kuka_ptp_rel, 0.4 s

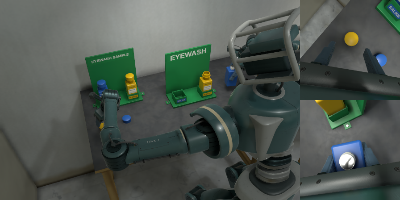R joints 80 73 -80 115 -82 69 -25, 433 -259 101, 18 38 -91, 90 -43 0, 50. L joints 77 73 -79 98 -110 71 43, 521 440 83, 39 12 -91, 28 -96 -1, 68. Torso joints 323. Base. Camera -393 670 997, 66 -35 -66, -51 -86 -6

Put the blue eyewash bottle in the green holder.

R: PTP_REL {A1 7.17, A2 -5.82, A3 -1.10, A4 19.07, A5 -13.89, A6 4.26, A7 48.48}
R: GRIP(44.4)
L: PTP_REL {A1 0.17, A2 -0.01, A3 0.09, A4 -0.05, A5 0.14, A6 0.23, A7 -0.12}
SET_torso({t1 -1.9})
